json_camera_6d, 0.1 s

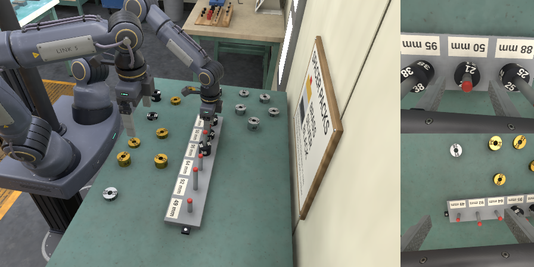R -156 -44 770, -1 74 67, 19 -66 73, 110. L 33 -30 1133, 0 74 67, 24 -65 72, 64. Base. Camera 1666, 1 -74 -67
{"right": {"position": [-0.156, -0.044, 0.770], "rotation": [-0.982, -0.132, 0.132, 0.187, -0.660, 0.727], "gripper": 0.110}, "left": {"position": [0.033, -0.030, 1.133], "rotation": [-0.972, -0.163, 0.172, 0.237, -0.655, 0.718], "gripper": 0.064}, "base": [0.000, 0.000, 0.000]}

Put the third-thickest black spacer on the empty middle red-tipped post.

{"right": {"position": [-0.156, -0.044, 0.770], "rotation": [-0.982, -0.132, 0.132, 0.187, -0.660, 0.727], "gripper": 0.110}, "left": {"position": [0.034, -0.073, 1.104], "rotation": [-0.973, -0.160, 0.168, 0.232, -0.656, 0.718], "gripper": 0.064}, "base": [0.000, 0.000, 0.000]}
